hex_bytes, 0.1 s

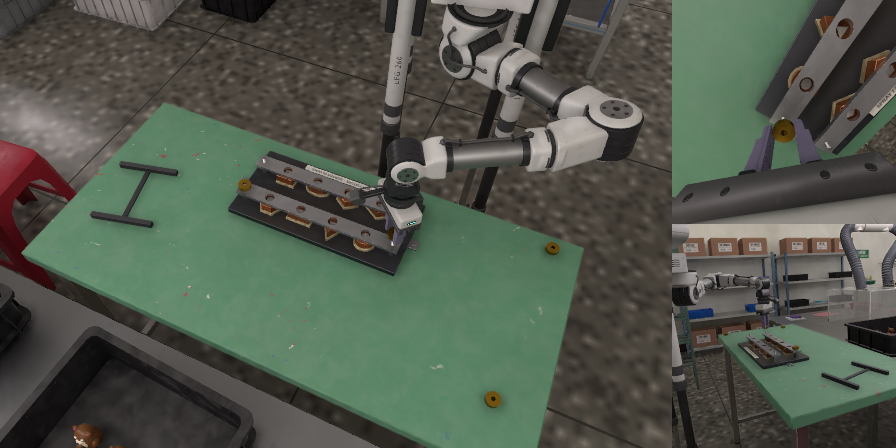R 125 931 643, 0 100 0, -35 0 94, 28. Base. Camera 1023, 0 81 58, 100 0 0

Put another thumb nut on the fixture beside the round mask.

7FC7FB809800800800FFF800800800
